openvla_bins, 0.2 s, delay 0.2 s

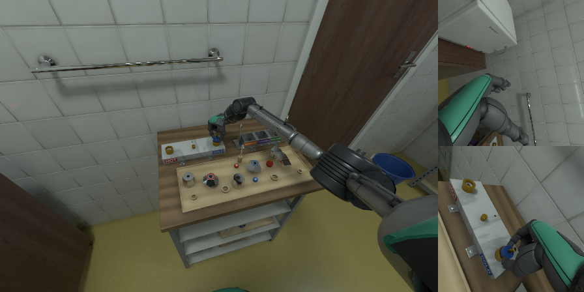R -11 -36 737, -3 72 70, -75 -47 46, 11, tips 16 28 124, 17 65 125, 7 45 70, -10 42 62, -22 41 56. L -511 82 52, 26 -78 57, 87 -7 -49, 96, tips 15 12 123, 21 -106 124, 4 -106 125, -13 -107 122, -28 -104 102. Base. Head -16 38. Camera 549, 3 -72 -69

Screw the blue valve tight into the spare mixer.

128 128 128 128 128 128 48 127 126 128 129 130 128 128 128 128 128 128 128 128 128 128 128 128 128 128 128 128 255 128 128 128 128 128 128 128 128 128 128 128 128 128 128 128 128 128 128 128 128
